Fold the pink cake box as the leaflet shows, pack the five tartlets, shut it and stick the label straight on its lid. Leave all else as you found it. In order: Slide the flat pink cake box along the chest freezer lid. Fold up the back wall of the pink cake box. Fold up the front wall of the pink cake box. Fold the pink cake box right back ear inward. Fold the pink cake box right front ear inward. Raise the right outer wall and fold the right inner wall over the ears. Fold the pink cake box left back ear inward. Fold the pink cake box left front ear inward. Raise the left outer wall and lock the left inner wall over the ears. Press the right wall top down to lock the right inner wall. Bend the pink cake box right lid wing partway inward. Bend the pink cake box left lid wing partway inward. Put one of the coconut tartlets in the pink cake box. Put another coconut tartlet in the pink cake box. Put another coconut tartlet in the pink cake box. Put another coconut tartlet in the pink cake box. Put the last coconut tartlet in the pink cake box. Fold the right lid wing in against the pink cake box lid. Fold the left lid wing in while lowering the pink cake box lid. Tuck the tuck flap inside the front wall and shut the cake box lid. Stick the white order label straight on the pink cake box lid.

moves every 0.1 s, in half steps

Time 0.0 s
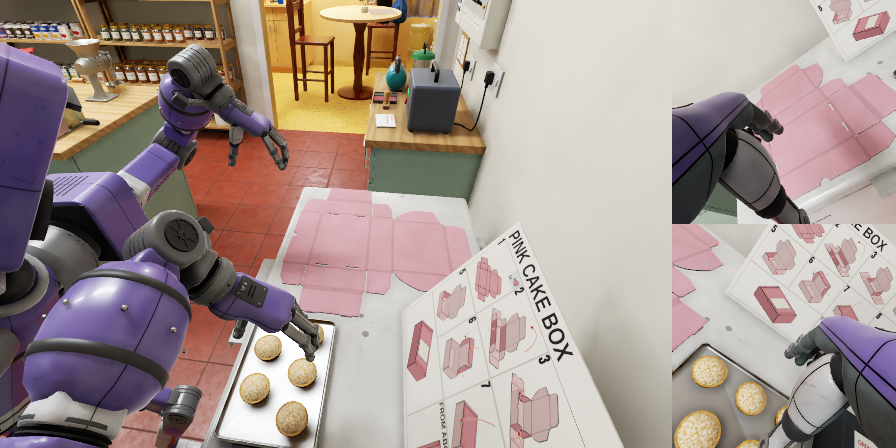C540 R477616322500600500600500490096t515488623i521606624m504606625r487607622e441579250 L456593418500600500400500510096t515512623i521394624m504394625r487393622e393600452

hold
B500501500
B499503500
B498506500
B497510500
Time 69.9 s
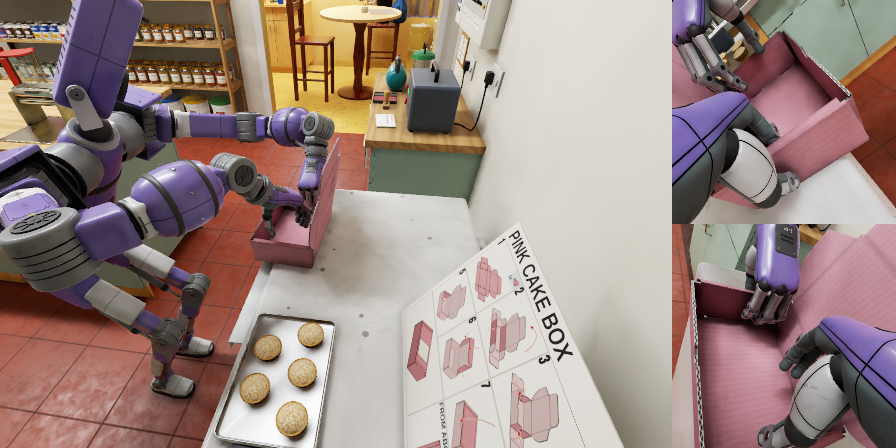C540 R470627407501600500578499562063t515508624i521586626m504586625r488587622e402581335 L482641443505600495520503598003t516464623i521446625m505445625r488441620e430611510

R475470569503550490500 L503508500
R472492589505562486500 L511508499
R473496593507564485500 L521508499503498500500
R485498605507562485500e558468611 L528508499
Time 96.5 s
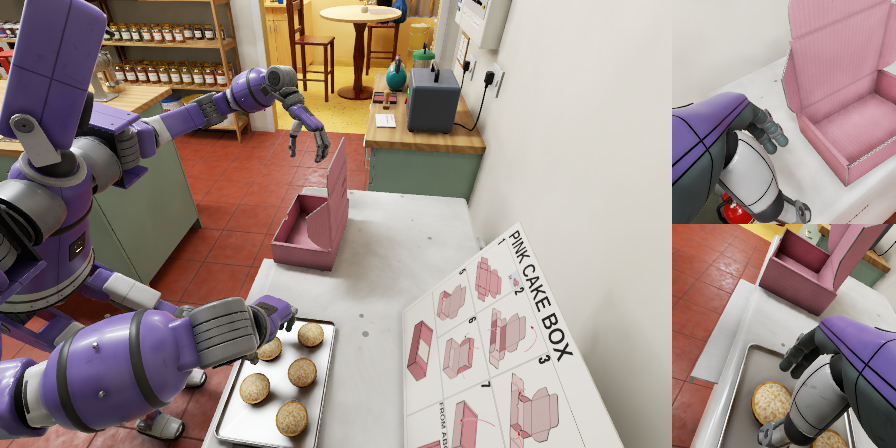C540 R468637334492600503535500594061t515509625i521585625m504585625r487585621e397594288 L478613466487594469408500539063t515493625i521414625m504414625r487414622e398598513

R502524501t500502500i500497500m500497500r500497500
R502544501t500504500i500494500m500495500r500495500
R500536500m500495500r500495500
Rt500504500i500495500m500495500r500495500
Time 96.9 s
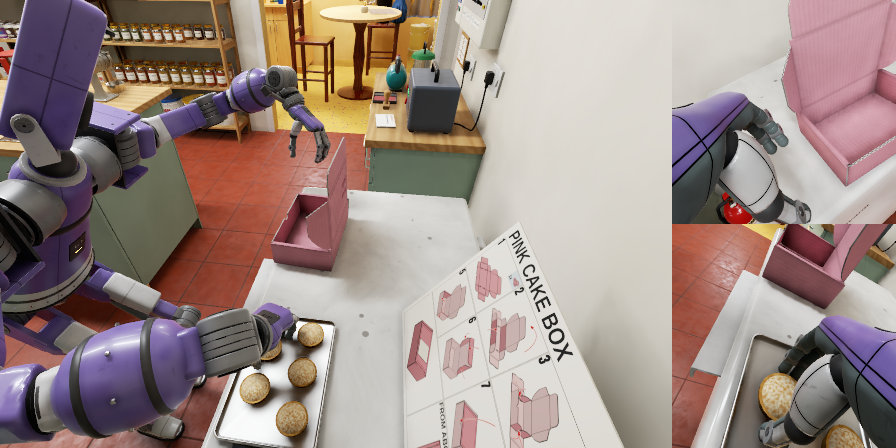C540 R469643334491600503536500593053t515512625i521580625m504581625r487581621e397597288 L478613466487594469408500539063t515493625i521414625m504414625r487414622e398598513

R500500500t500504500i500495500m500495500r500495500
Rt500504500i500495500m500495500r500495500
Rt500504500i500495500m500495500r500495500
Rt500499500i500501500m500495500r500495500
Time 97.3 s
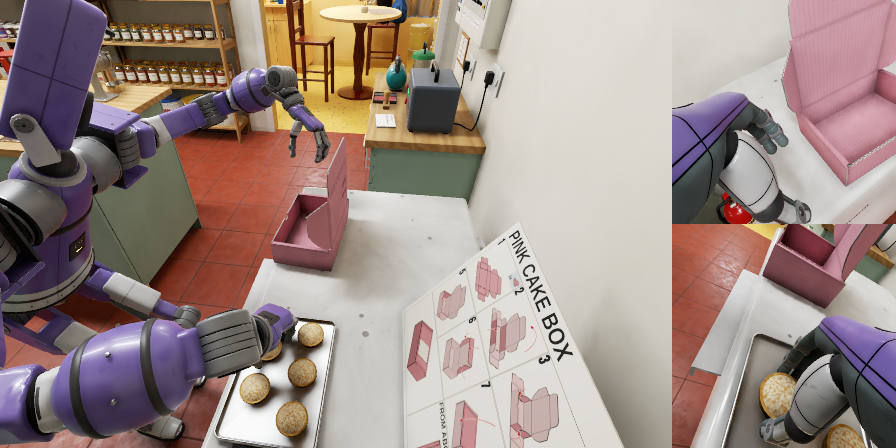C540 R469643334492600503536500593046t515514625i521576625m504575625r487575621e397597288 L478613466487594469408500539063t515493625i521414625m504414625r487414622e398598513

Rt500502500i500499500m499500500r500495500
R500494500t500505499i500498500m500501500
R500462500t500506499
R501426506498504499500t500506499i500497499m500498499r500499500
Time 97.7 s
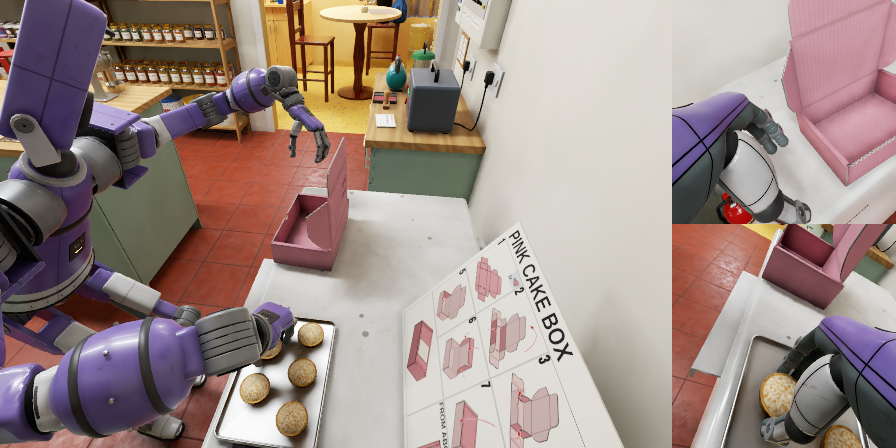C540 R469640334491600503536500593045t515515624i521576625m504576626r487570621e397596288 L478613466487594469408500539063t515493625i521414625m504414625r487414622e398598513

R496410532498518499500t500504500i500496500e491454495
R489414560497536498500m500497500r500499500
R486444587495552496500
R483474603495564496500
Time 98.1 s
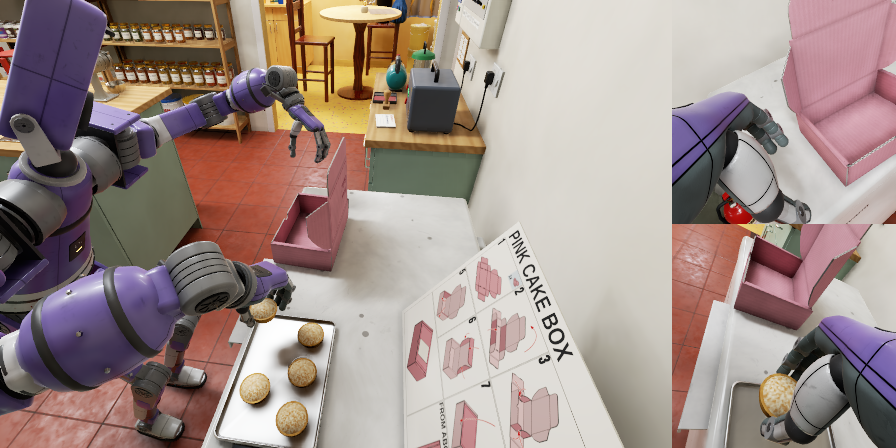C540 R467624345494600502556502583044t515515625i521575626m504575626r487569621e395587287 L478613466487594469408500539063t515493625i521414625m504414625r487414622e398598513

R482490612498568496500e511452519
R482492618498568496500
R484492619498566496500
R491494622498564496500
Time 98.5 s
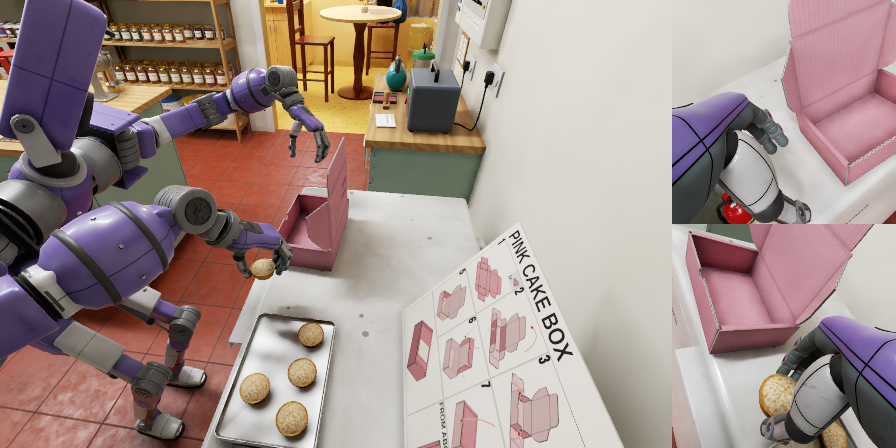C540 R463622369498600501588502548044t515516625i521574626m504574626r487569621e401576295 L478613466487594469408500539063t515493625i521414625m504414625r487414622e398598513

R507496629501550496500e573452612
R524498630504532498500e570472619
R538500628504516501500t500506499i500496499m500497499r500498500e561490620
R543504627506506502500e552506619
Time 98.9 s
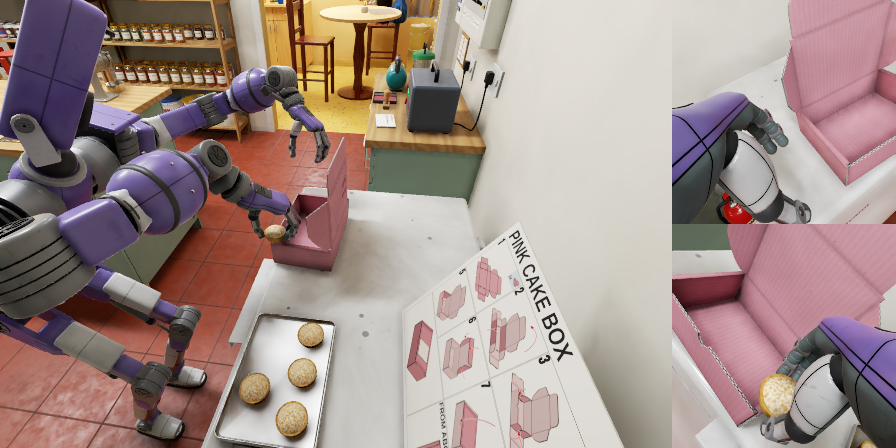C540 R466622393499600502597500524043t515516625i521574626m504574626r487569621e415569319 L478613466487594469408500539063t515493625i521414625m504414625r487414622e398598513

R547502629507500501500e541508620
R546502624508500499500
R541502610507500501500
R535502592507500501500e517540589
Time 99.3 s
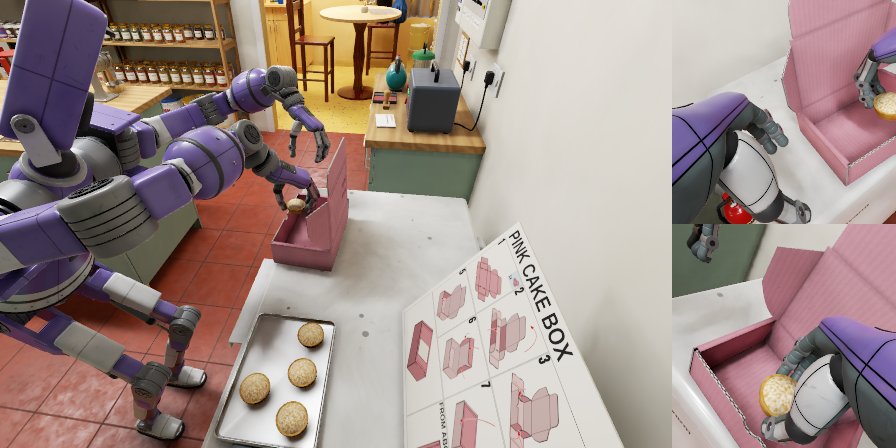C540 R476623420498600506597500523042t515517624i521573625m504573625r487567621e422573344 L478613466487594469408500539063t515493625i521414625m504414625r487414622e398598513

R523500556e510532553
hold
hold
R501500498
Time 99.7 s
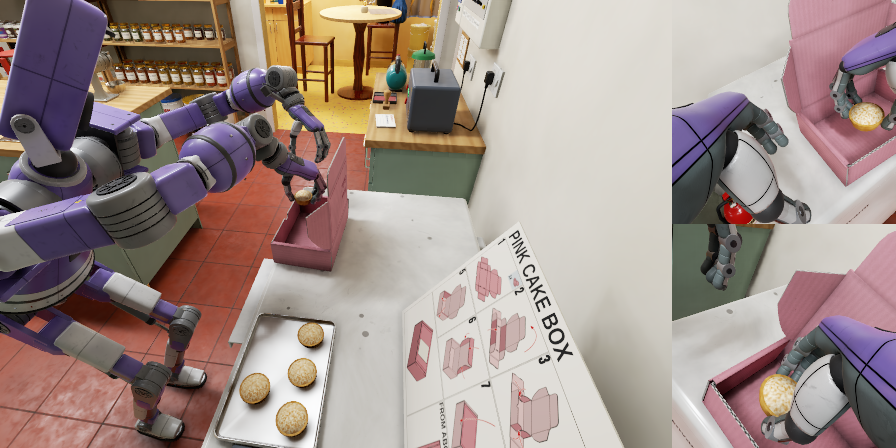C540 R479623430498600508597500523041t515517624i521573625m504573625r487567621e424576351 L478613466487594469408500539063t515493625i521414625m504414625r487414622e398598513

hold
R502504501
R510526500
R520552500e511548506 Le500498500
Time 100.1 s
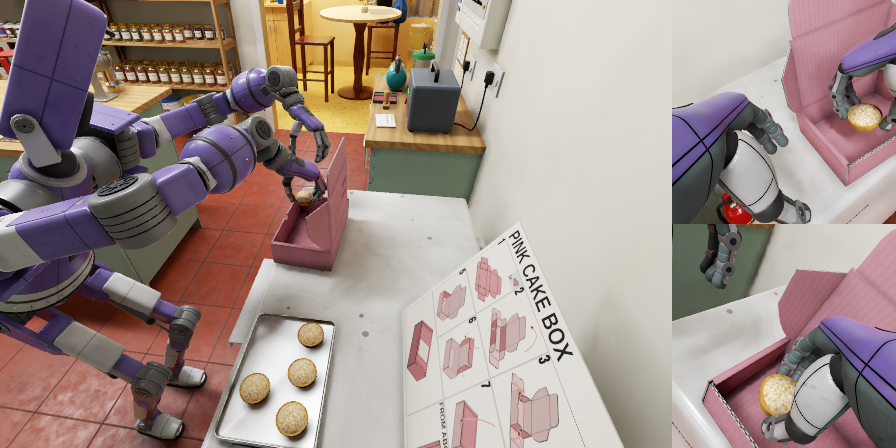C540 R480623430498600509597500523041t515517624i521573625m504573625r487567621e424578351 L478613466487594469408500539063t515493625i521414625m504414625r487414622e398598513

R521568506e510558510
R516570512e506552515
R509556512e505542516
R502544507e504542508
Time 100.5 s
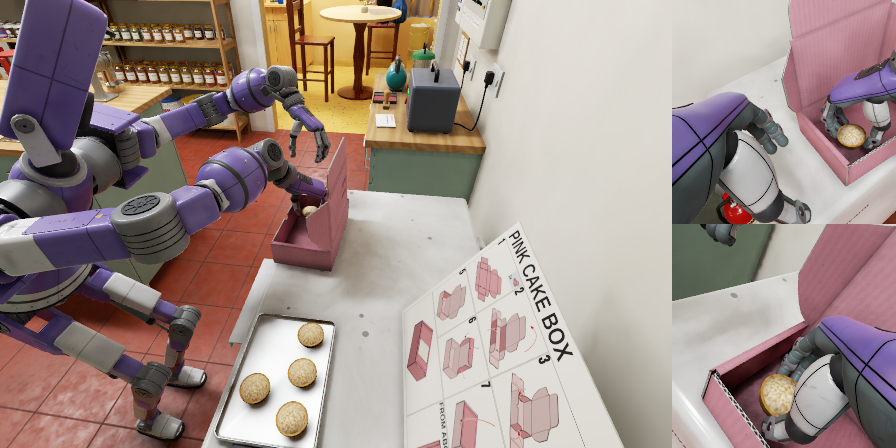C540 R484637431498600509597500523041t515517624i521573625m504573625r487567621e426589354 L478613466487594469408500539063t515493625i521414625m504414625r487414622e398598513

R502530501e501532498
R500520500
R500510500
hold
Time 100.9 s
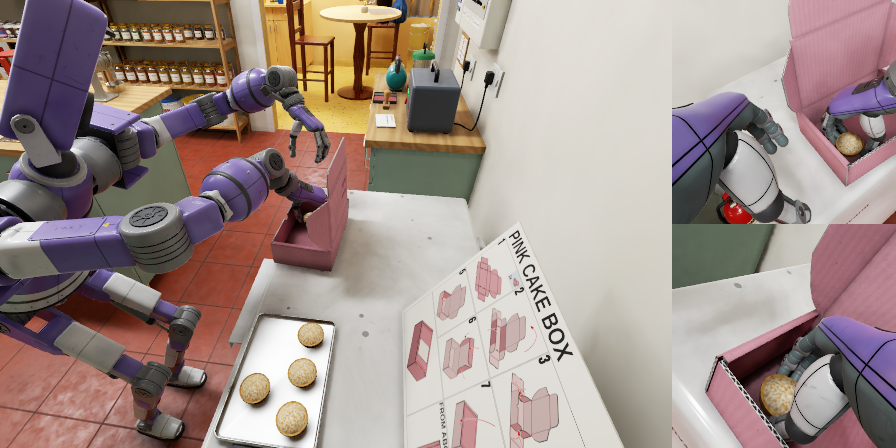C540 R484643432498600509597500523041t515517624i521573625m504573625r487567621e426593354 L478613466487594469408500539063t515493625i521414625m504414625r487414622e398598513

hold
Rt500503500i500498500
Rt500501500i500499500m500499500
Rt500499500i500501500m500501500r500501500
Rt500499500i500502500m500502500r500502500
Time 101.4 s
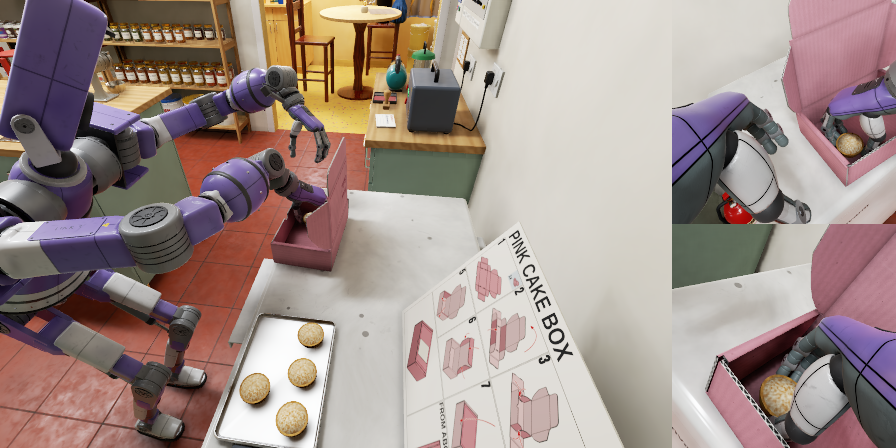C540 R484643432498600509597500523042t515516624i521574625m504573625r487567621e426593354 L478613466487594469408500539063t515493625i521414625m504414625r487414622e398598513

Rt500498500i500502500m500503500r500503500
Rt500498500i500503500m500503500r500503500
Rt500494500i500506500m500507500r500507500
Rt500493500i500509500m500509500r500513500
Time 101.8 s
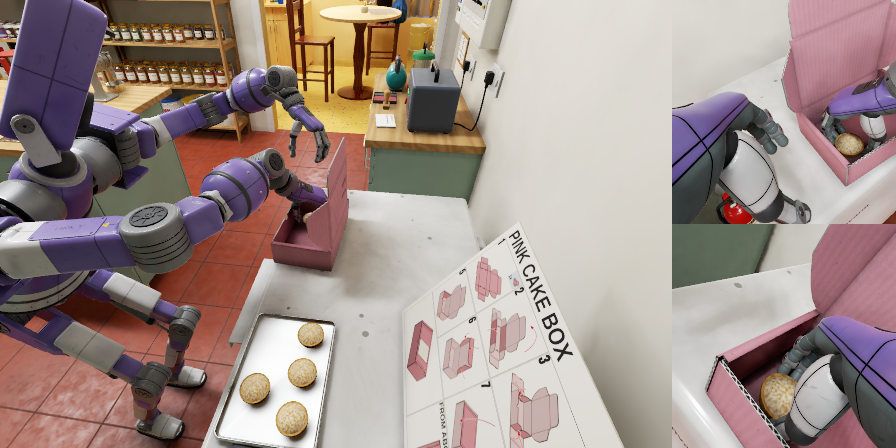C540 R484643432498600509597500523050t515513624i521578625m504578625r487572621e426593354 L478613466487594469408500539063t515493625i521414625m504414625r487414622e398598513

Rr500513500
Rt500498500r500509500
hold
Rr500502500
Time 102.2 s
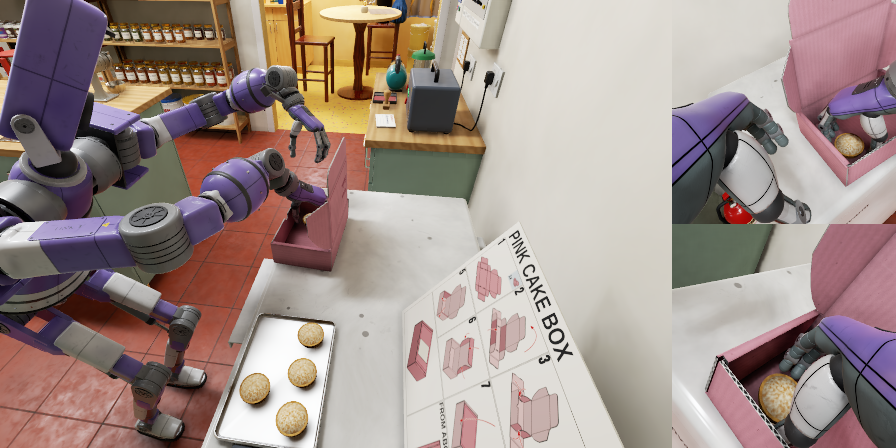C540 R484643432498600509597500523061t515508624i521585625m504585625r487585621e426593354 L478613466487594469408500539063t515493625i521414625m504414625r487414622e398598513

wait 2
R500494500
R497466498
R493436492
R487408480
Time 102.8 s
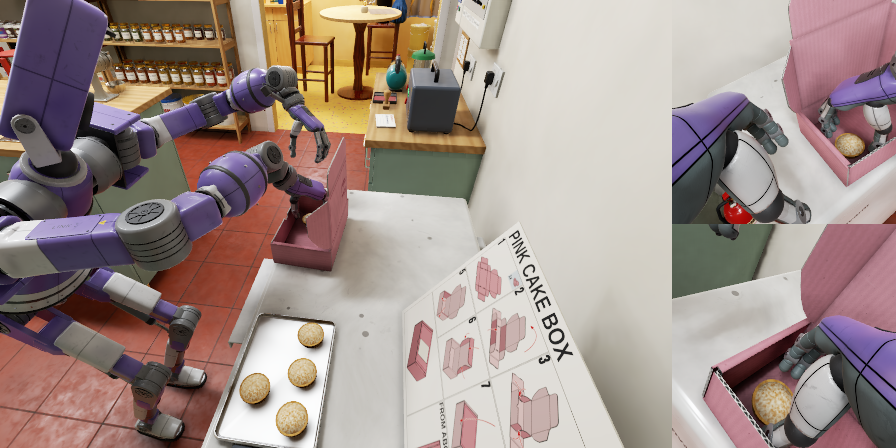C540 R483638432498600509597500523061t515509624i521585625m504585625r487586621e426590353 L478613466487594469408500539063t515493625i521414625m504414625r487414622e398598513

R480402464e494442462 Le500500500
R467428429497500500500
R455470397493500499500
R452494379493500499500
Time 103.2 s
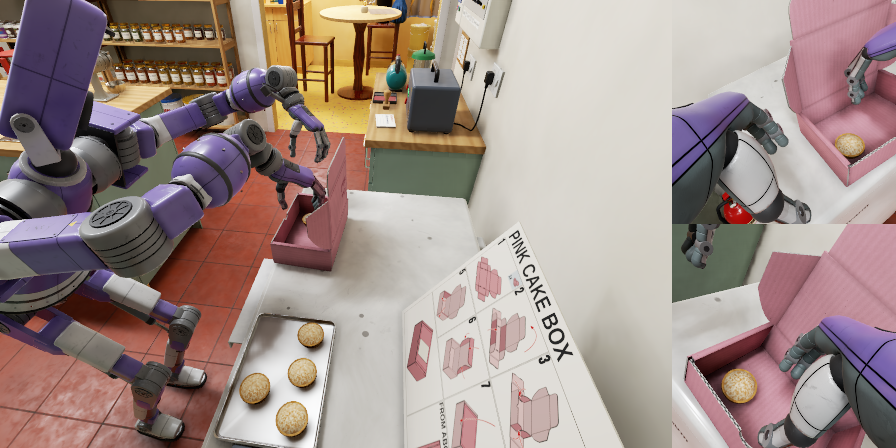C540 R478622420499600507597500523061t515509624i521585625m504585625r487586621e424582338 L478613466487594468408500539063t515493625i521414625m504414625r487414622e398598513

R450500378493500499500e469494377
R447502376494500501500e459496380
R451502377494498501500e450500385
R459506370494488501500e438512381
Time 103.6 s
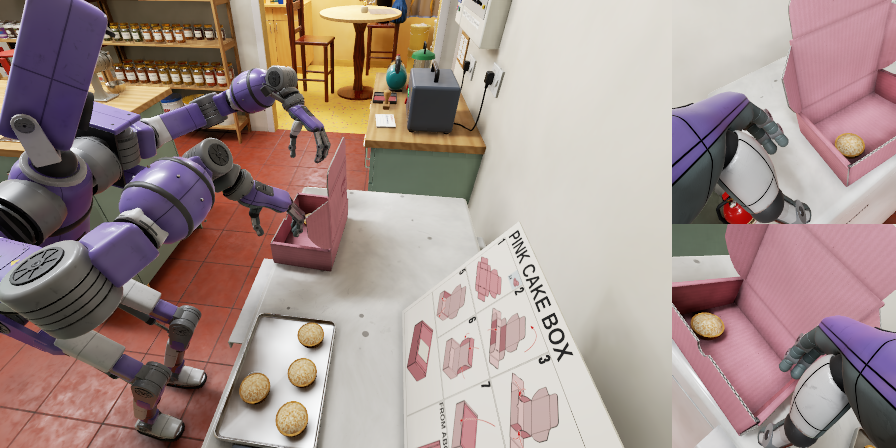C540 R466621391501600503597499523061t515509624i521585625m504585625r487586621e416581313 L478613466487594468408500539063t515493625i521414625m504414625r487414622e398598513

R472508370496474502500e426522383
R488510365499458504500e416530390
R501512364501446506500
R510512366504442505500
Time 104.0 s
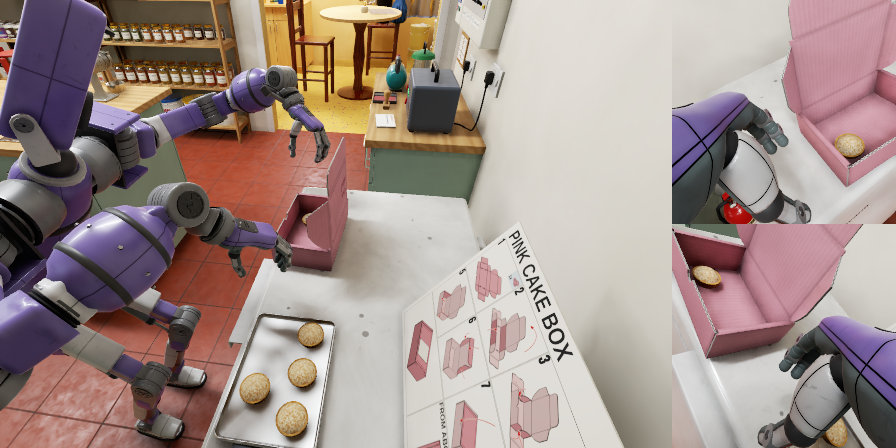C540 R463623363498600501587501549061t515509624i521585625m504585625r487586621e399587290 L478613466487594468408500539063t515493625i521414625m504414625r487414622e398598513

R511512367504440505500
R510512369504438505500
R510512369503438502500
R510516366503438502500e506514502
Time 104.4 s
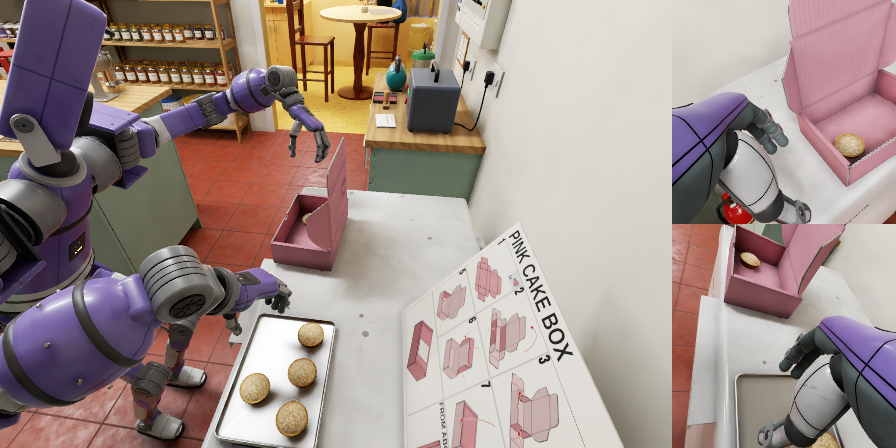C540 R465625335494600503559501581061t515509624i521585625m504585625r487586621e391594283 L478613466487594468408500539063t515493625i521414625m504414625r487414622e398598513

R510526376502440504500e521510516
R507548412500456503500e527514518
R504566452499474502500
R500552480499488502500
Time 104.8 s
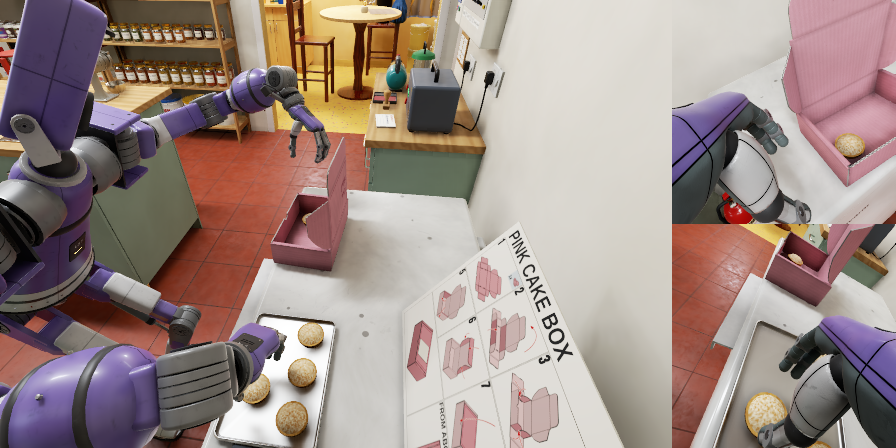C540 R466635316492600503530499595061t515509624i521585625m504585625r487586621e394598286 L478613466487594469408500539063t515493625i521414625m504414625r487414622e398598513

hold
hold
hold
hold
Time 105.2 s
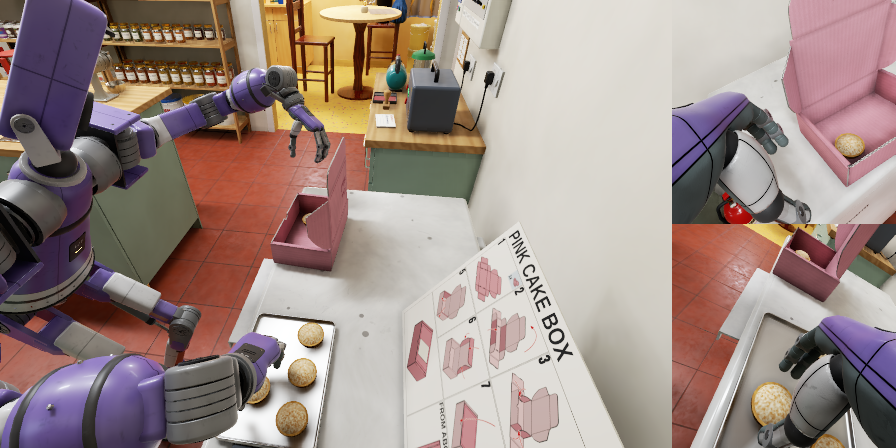C540 R466637315491600503529500596061t515509624i521585625m504585625r487586621e395599286 L478613466487594469408500539063t515493625i521414625m504414625r487414622e398598513

R500524500t500503500i500497500m500497500r500497500
R499544502t500506500i500495500m500495500r500495500
R499536502i500495500m500495500r500495500
R500514500t500505500i500495500m500495500r500495500
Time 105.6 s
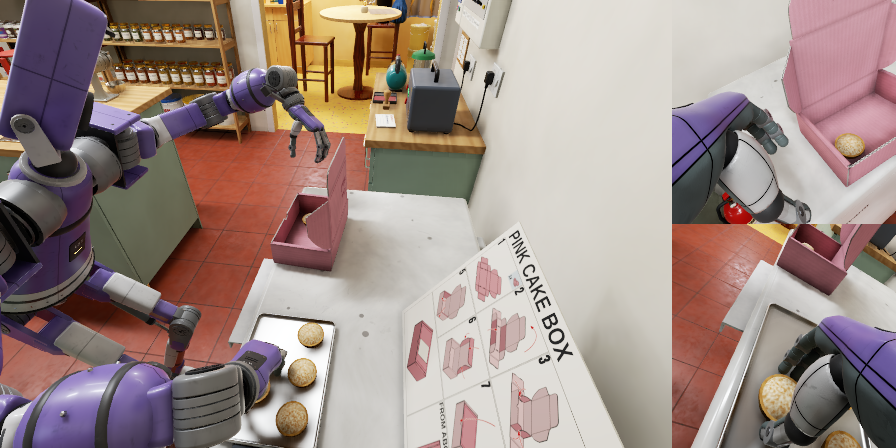C540 R466643316491600503529500596053t515513624i521580625m504581625r487581621e394601286 L478613466487594469408500539063t515493625i521414625m504414625r487414622e398598513

Rt500504500i500495500m500495500r500495500
Rt500504500i500495500m500495500r500495500
Rt500499500i500495500m500495500r500495500
Rt501500500i500499500m500499500r500494500
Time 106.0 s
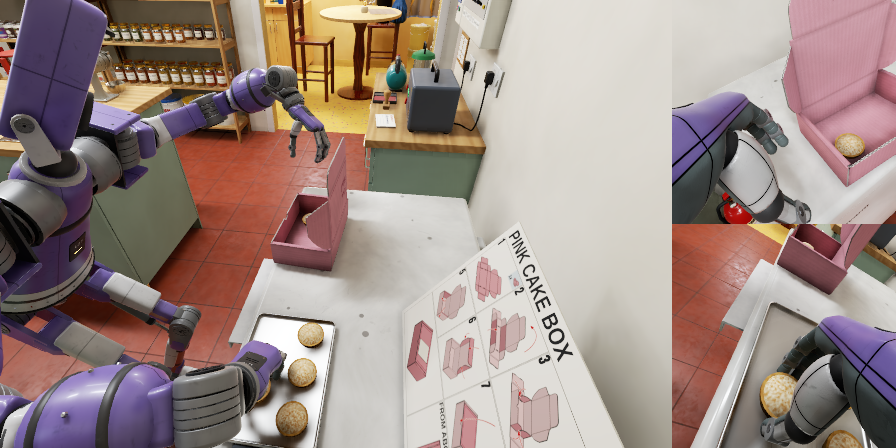C540 R466643316491600503529500596046t515515624i521576625m504577625r487576622e394601286 L478613466487594469408500539063t515493625i521414625m504414625r487414622e398598513

Rt500505500i500499500
R500494500
R500460500t500506500i500498500
R501424506500502500500i500497499m500498499r500499500
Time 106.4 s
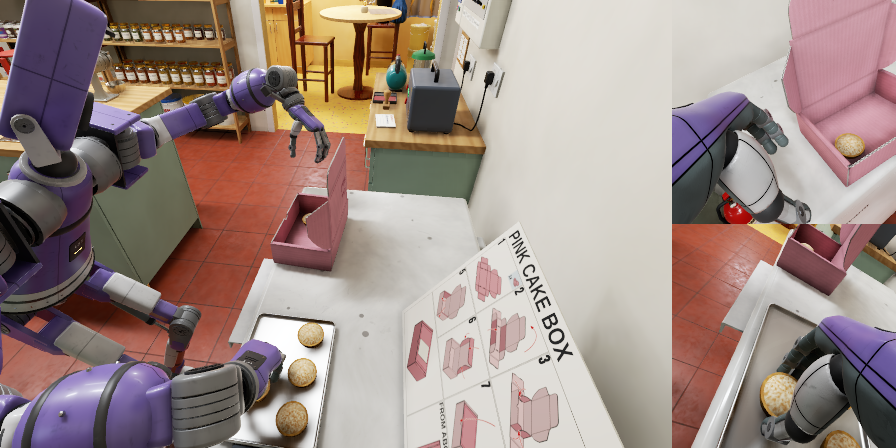C540 R466641315491600503529500596045t515516625i521576626m504577625r487571621e394600286 L478613466487594469408500539063t515493625i521414625m504414625r487414622e398598513

R499408534498514499500i500496499m500497499e494462495
R496418568497530498500t500505499r500498500e484460488
R492446602497546498500m500498500r500499500
R489474625498556496500
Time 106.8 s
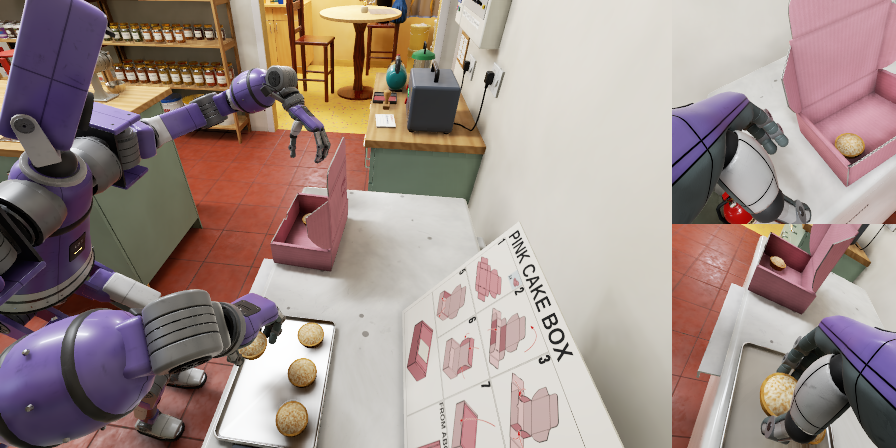C540 R465625325493600502543501590044t515517625i521575625m504576625r487570621e392593284 L478613466487594469408500539063t515493625i521414625m504414625r487414622e398598513

R490492634498560496500
R491494639496562495500e519474515
R490494644496562495500e543462536
R491494639498560496500e563458559
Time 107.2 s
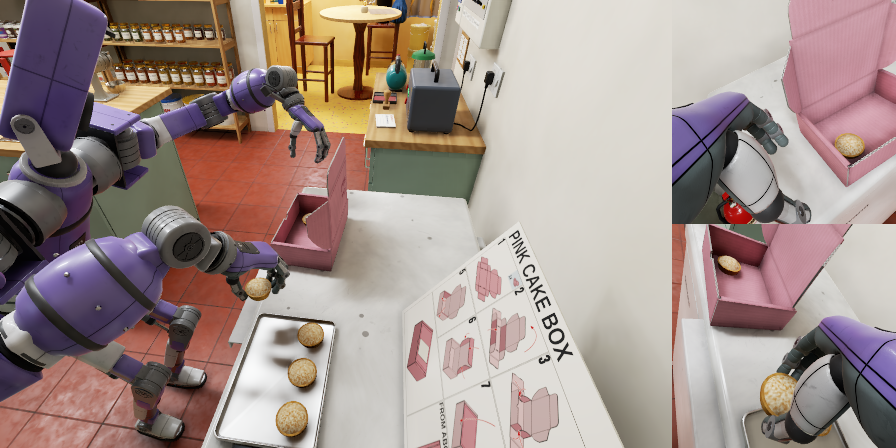C540 R463623357497600500580502560043t515517624i521575625m504575625r487569621e396588288 L478613466487594469408500539063t515493625i521414625m504414625r487414622e398598513

R498494637501556496500e577462580
R506496639501550496500e585462603
R523496634504536498500e580474615
R539500629507520501500e569488617
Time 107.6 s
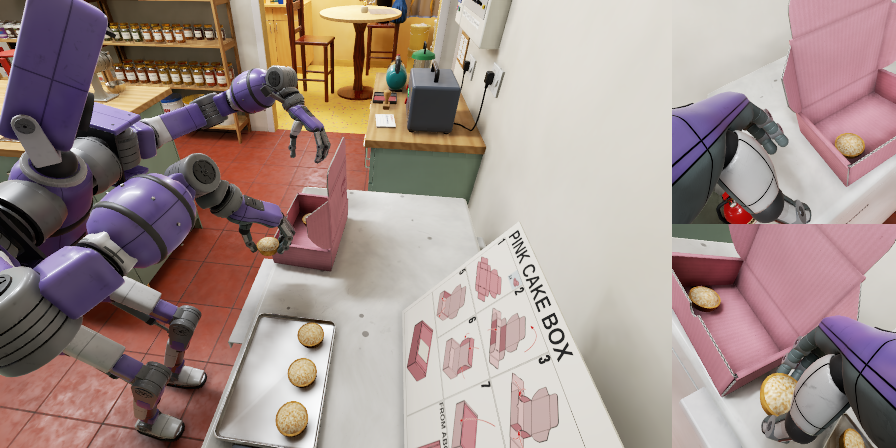C540 R464622382500600500595500532043t515518624i521575625m504575625r487569621e413580308 L478613466487594469408500539063t515493625i521414625m504414625r487414622e399598513

R550502625509508502500e560502619
R554504620509502502500e544504613
R551506610509500502500
R543500591507500501500
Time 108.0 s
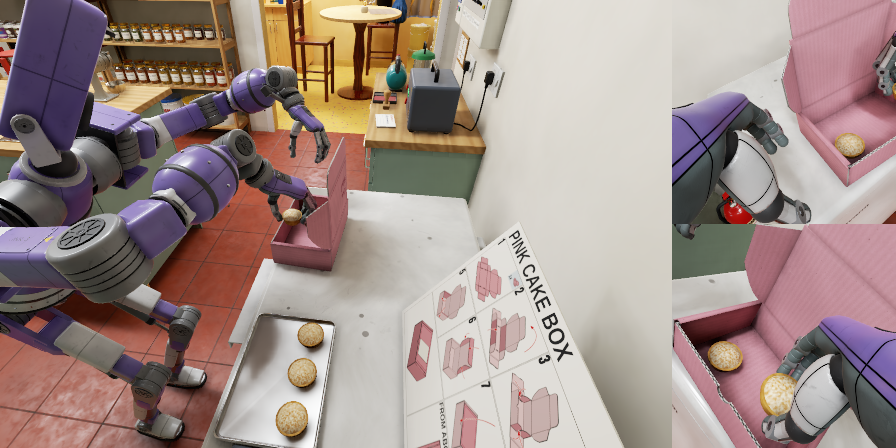C540 R474622409498600506597501526042t515518624i521575625m504575625r487569621e423581332 L478613466487594469408500539063t515493625i521414625m504414625r487414622e398598513

R525500552
hold
hold
hold
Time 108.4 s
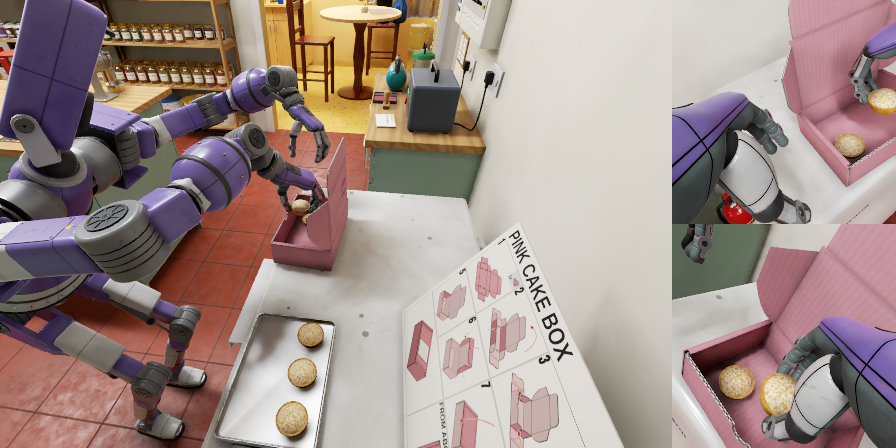C540 R478623418498600508597500526042t515518624i521575625m504575625r487569621e424582339 L478613466487594469408500539063t515493625i521414625m504414625r487414622e398598513

hold
hold
R508528499
R514554498
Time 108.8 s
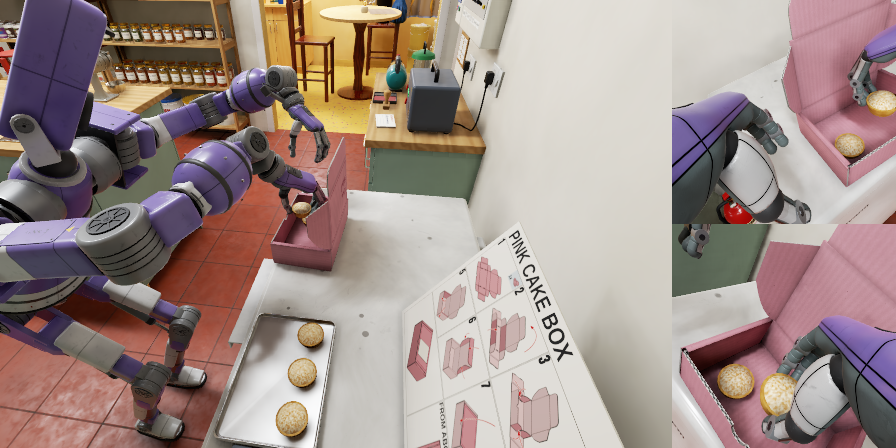C540 R479626418498600508597500526042t515518624i521575625m504575625r487569621e424583339 L478613466487594469408500539063t515493625i521414625m504414625r487414622e398598513

R513572500
R506568502e503530500
R502558504
R500542503
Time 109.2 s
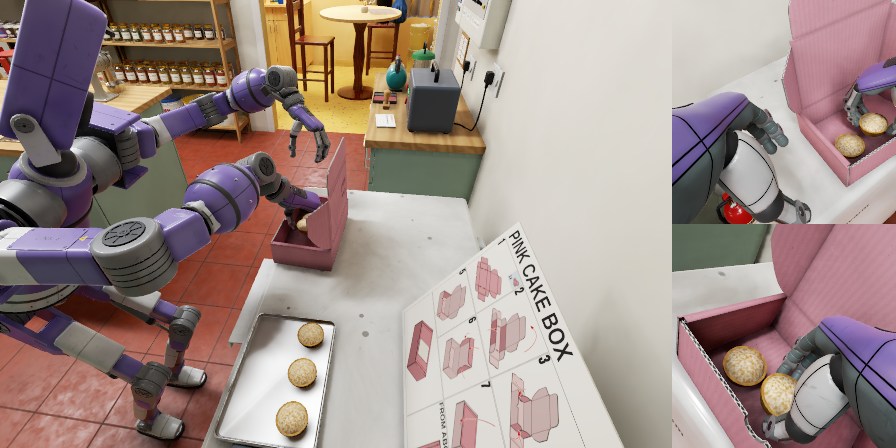C540 R481639419498600508597500526042t515518624i521575625m504575625r487569621e425590340 L478613466487594469408500539063t515493625i521414625m504414625r487414622e398598513

R500532500
R500522500
hold
hold
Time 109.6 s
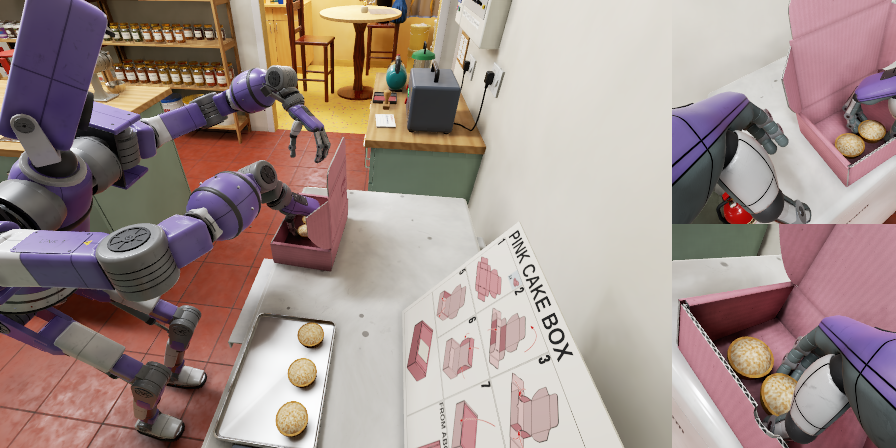C540 R481643419498600508597500526042t515518624i521575625m504575625r487569621e425593340 L478613466487594469408500539063t515493625i521414625m504414625r487414622e398598513

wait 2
Rt500503500
Rt500501500i500499500m500499500
Rt500499500i500501500m500501500
Rt500499500i500502500m500502500r500502500
Rt500498500i500502500m500503500r500503500
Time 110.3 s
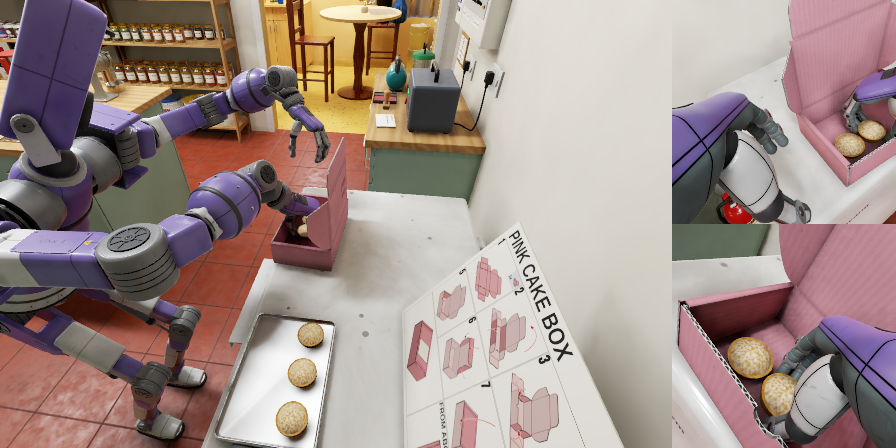C540 R481643419498600508597500526045t515517624i521576625m504577625r487570621e425592340 L478613466487594469408500539063t515493625i521414625m504414625r487414622e398598513

Rt500497500i500503500m500503500r500504500
Rt500494500i500506500m500506500r500507500
Rt500493500i500507500m500507500r500513500
Ri500506500
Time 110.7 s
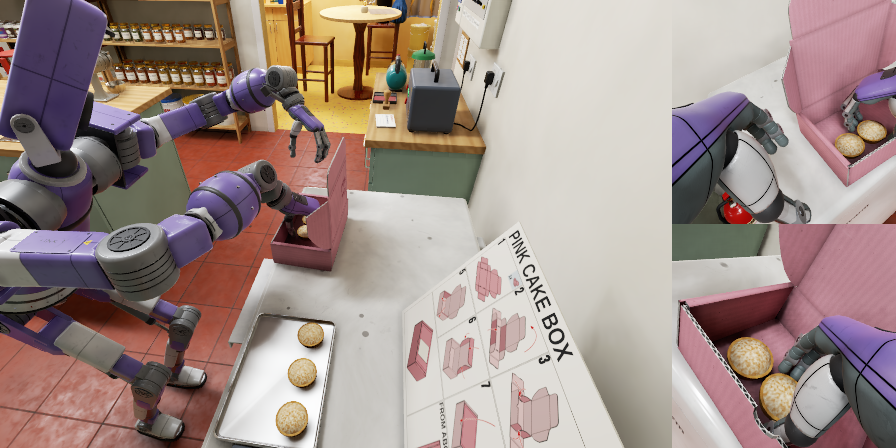C540 R481643419498600508597500526058t515510624i521583625m504583625r487581622e425592340 L478613466487594469408500539063t515493625i521414625m504414625r487414622e398598513

hold
hold
Rr500501500
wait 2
R500494500
R498468499
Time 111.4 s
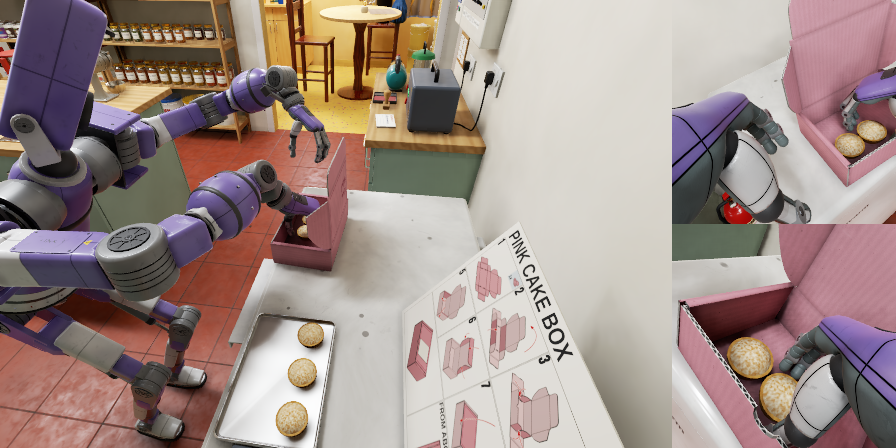C540 R481643419498600508597500526062t515508624i521585625m504585625r487585622e425592340 L478613466487594469408500539063t515493625i521414625m504414625r487414622e398598513

R498436496
R496408489e493448490
R488398476e490440477
R470430441496498499500e482458441
